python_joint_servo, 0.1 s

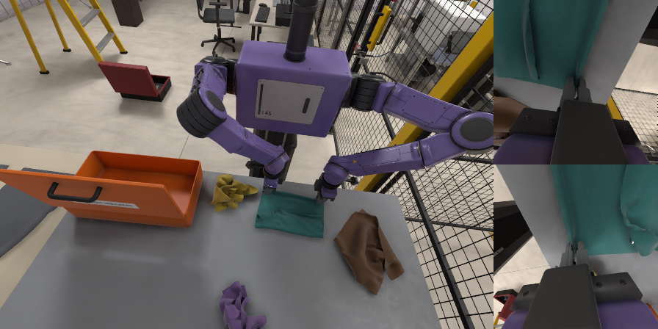R joints 108 -4 46 125 -89 -51 51, 239 -10 863, 0 0 -100, 100 -1 0, 10. L joints 111 45 24 143 -111 -58 28, 246 203 863, 0 1 -100, -100 0 0, 10. Torso joints 836. Base. Camera 748 -62 1657, -62 -5 -78, -14 99 4
right.servo_j([1.878, -0.064, 0.801, 2.184, -1.548, -0.887, 0.882])
right.gripper.move(0.010)
left.servo_j([1.940, 0.790, 0.413, 2.501, -1.937, -1.011, 0.495])
left.gripper.move(0.010)
torso.move(0.836)
base.move(0.000, 0.000, 0.000)

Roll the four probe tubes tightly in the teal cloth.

right.servo_j([1.875, -0.062, 0.797, 2.176, -1.546, -0.884, 0.871])
right.gripper.move(0.005)
left.servo_j([1.942, 0.790, 0.412, 2.488, -1.923, -0.994, 0.469])
left.gripper.move(0.005)
